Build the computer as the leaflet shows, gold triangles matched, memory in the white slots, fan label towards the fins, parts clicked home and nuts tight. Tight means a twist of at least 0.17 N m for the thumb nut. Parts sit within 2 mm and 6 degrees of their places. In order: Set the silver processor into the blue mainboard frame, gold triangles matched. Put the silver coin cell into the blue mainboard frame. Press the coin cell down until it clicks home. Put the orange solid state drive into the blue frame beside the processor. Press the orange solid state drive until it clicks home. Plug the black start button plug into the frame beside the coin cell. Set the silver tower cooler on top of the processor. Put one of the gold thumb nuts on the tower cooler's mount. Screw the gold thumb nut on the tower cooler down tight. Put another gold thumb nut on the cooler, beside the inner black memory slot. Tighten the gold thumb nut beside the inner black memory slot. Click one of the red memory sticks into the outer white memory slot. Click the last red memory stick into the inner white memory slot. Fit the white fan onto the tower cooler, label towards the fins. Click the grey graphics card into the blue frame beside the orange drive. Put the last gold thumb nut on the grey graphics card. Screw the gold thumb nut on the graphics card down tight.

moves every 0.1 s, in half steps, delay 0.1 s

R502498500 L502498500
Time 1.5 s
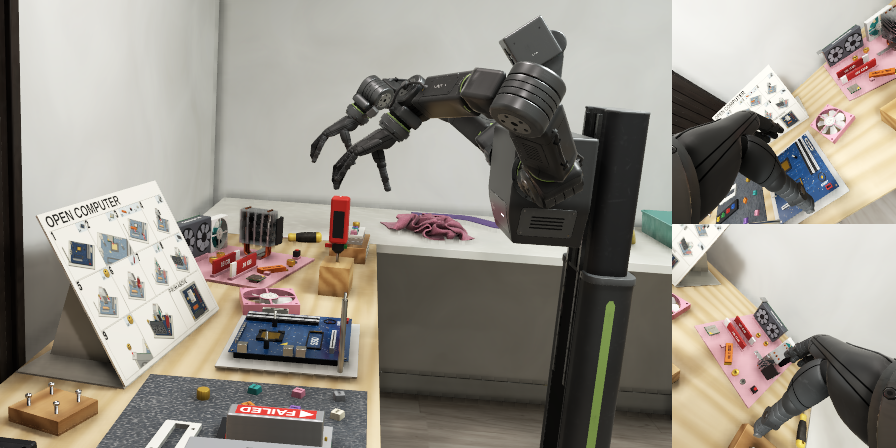C512 R498559731500600500400500503080t513490603i518589604m503590605r489590602l476588586e577520782 L512557619500600500600500497081t513510603i518411604m503410605r489410602l476412586e572509551

R502494500 L502494500
R502482500e498484498 L502484500e498484500
R502466500e498466500 L502466500e498468500
R502448500e498450498 L502448500e498450500
R504434499e498440498 L504434499e500442502
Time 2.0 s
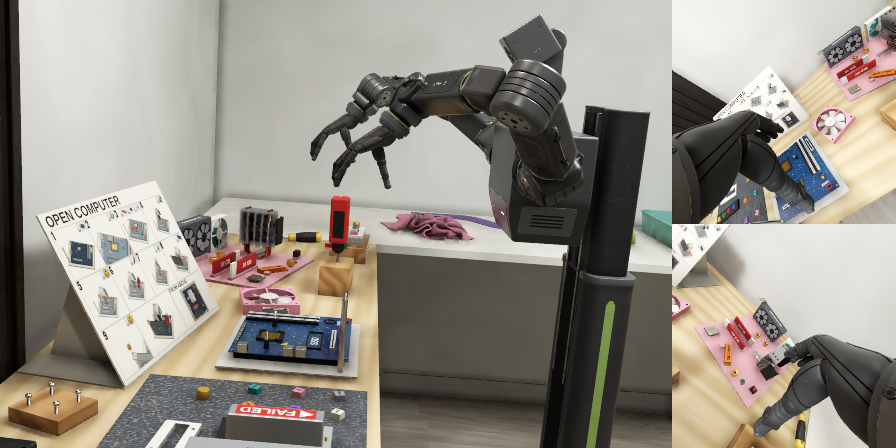C512 R498557731501600500400501503080t513490603i518589604m503590605r489590602l476588586e577518782 L512555619500600500600500497081t513510603i518411604m503410605r489410602l476412586e572507551

R504430499e498438498 L504432499e500440502
R502432500e498438498 L502432500e500440502
R502438500e498442498 L502438500e500442502
R502444500e498444498 L502442500e500444500
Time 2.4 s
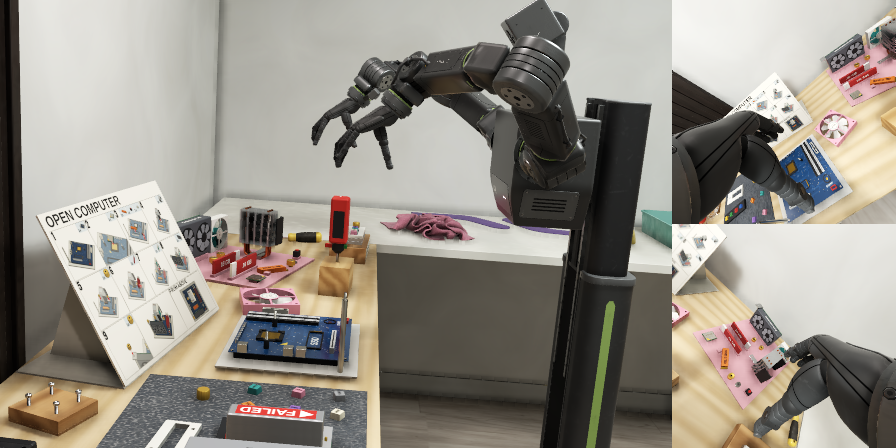C512 R498547731500600500400500503080t513490603i518589604m503590605r489590602l476588586e577508782 L512545619500600500600500497081t513510603i518411604m503410605r489410602l476412586e573498551

R502446500e498446500 L502446500e498444500
R502444500e498442500 L502444500e498442500
R502444498e498442500 L502444500e498442500
R502450498e498444500 L502450500e498444500
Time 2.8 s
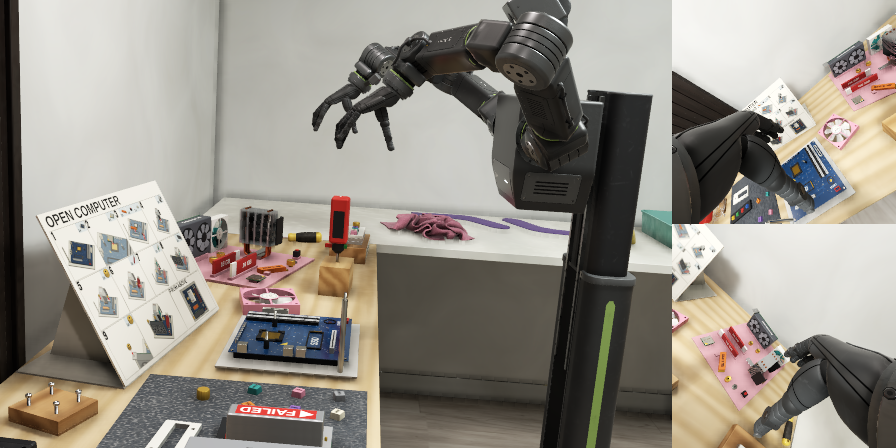C512 R498538731501600500400501503080t513490603i518589604m503590605r489590602l476588586e577500782 L512536619500600500600500497081t513510603i518411604m503410605r489410602l476412586e573489551

R504466497e498458500 L502466500e496458501
hold
hold
hold
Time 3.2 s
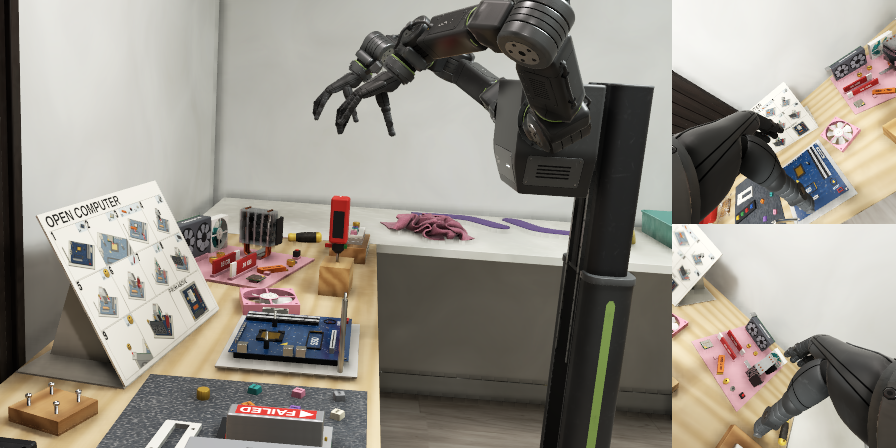C512 R498532731500600500400500503080t513490603i518589604m503590605r489590602l476588586e577492782 L512530619500600500600500497081t513510603i518411604m503410605r489410602l476412586e572482551

hold
L494502483500510500500
L483508466500522500500
L468518440500536500500
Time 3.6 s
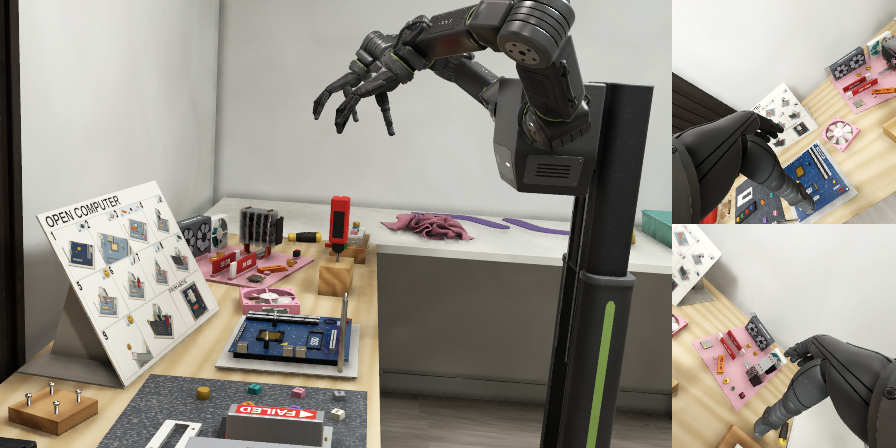C512 R498532731501600500400501503080t513490603i518589604m503590605r489590602l476588586e577492782 L512530618500600500600500495081t513510603i518411604m503410605r489410602l476412586e572482551

L455528419500544502500
L447536404500550502500
R502498500 L445540400500550502500
L450542410500548502500
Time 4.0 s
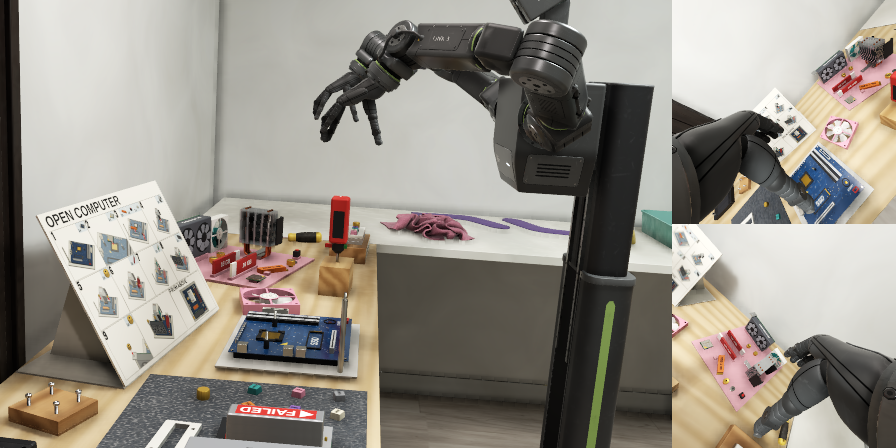C512 R498532731501600500400501503080t513490603i518589604m503590605r489590602l476588586e577492782 L504534606500600500596500472081t513510603i518411604m503410605r489410602l476412586e576493543

L458542425498542502500
L469540446498532502500
L481534462498522502500
L489524479
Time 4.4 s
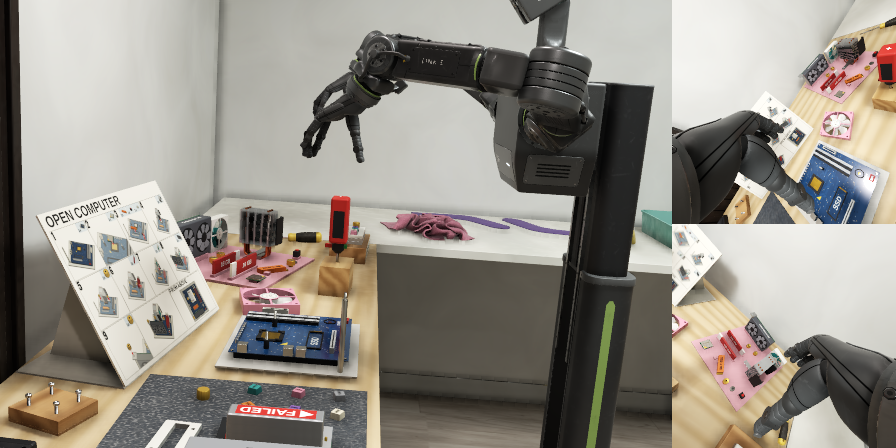C512 R498531731501600500400501503080t513490603i518589604m503590605r489590602l476588586e577492782 L498541594500600500587500451081t513510603i518411604m503410605r489410602l476412586e579502540

L497512490500506502500
hold
L502500500500502500500
hold
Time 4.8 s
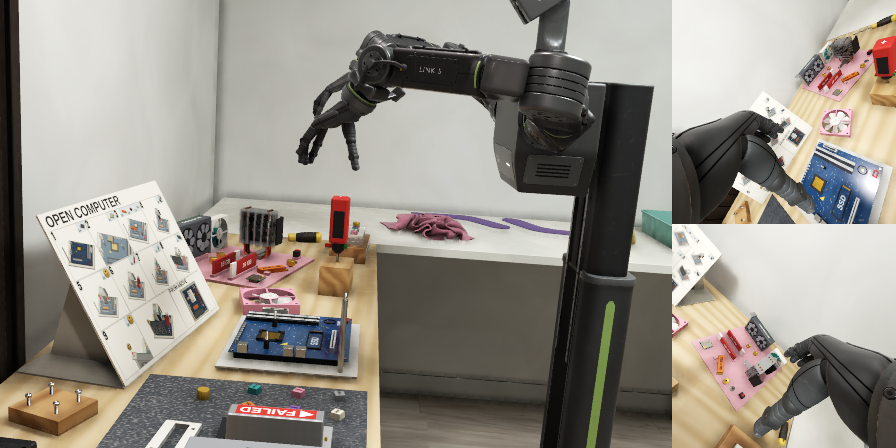C512 R498531731501600500400501503080t513490603i518589604m503590605r489590602l476588586e577492782 L496543592499600500585501448081t513510603i518411604m503410605r489410602l476412586e579504539

hold
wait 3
L504496501
L506496501
hold
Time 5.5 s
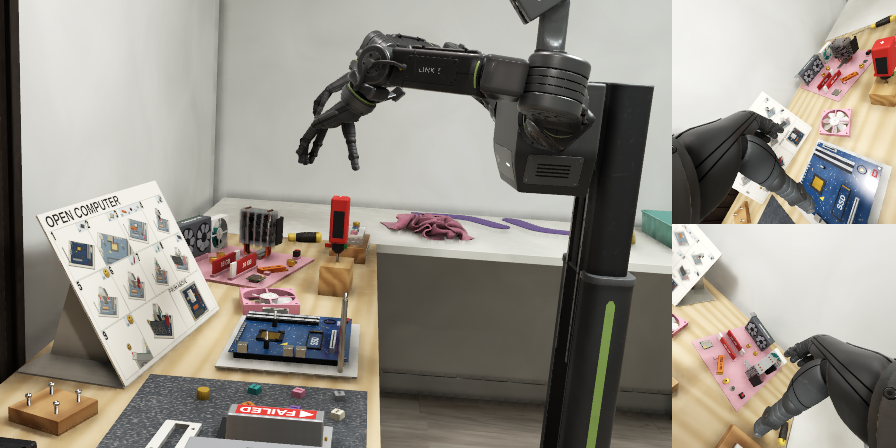C512 R498531731501600500400501503080t513490603i518589604m503590605r489590602l476588586e577492782 L497543592500600500585500448081t513510603i518411604m503410605r489410602l476412586e579504539

hold
hold
hold
R503508490500488500500
R501518478500474500500
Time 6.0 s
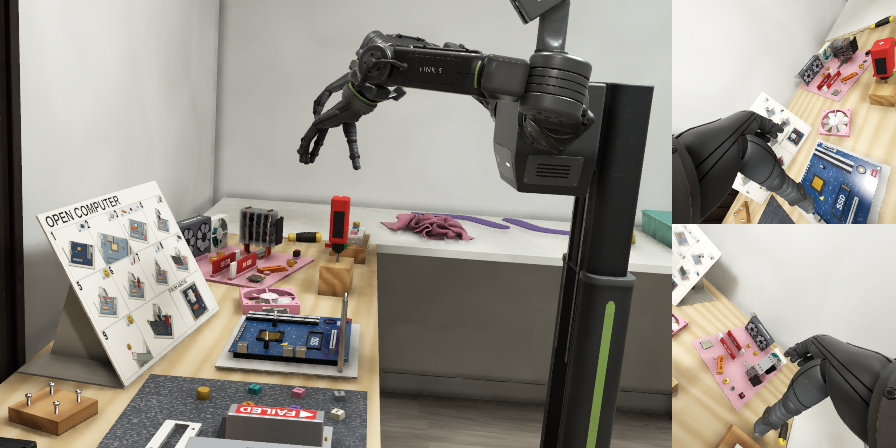C512 R498531731501600500400501503080t513490603i518589604m503590605r489590602l476588586e577492782 L497543592500600500585500448081t513510603i518411604m503410605r489410602l476412586e579504539

R503536459500454500500
R503548443500440502500
R503558433500432502500
R503560433500430502500e471516492
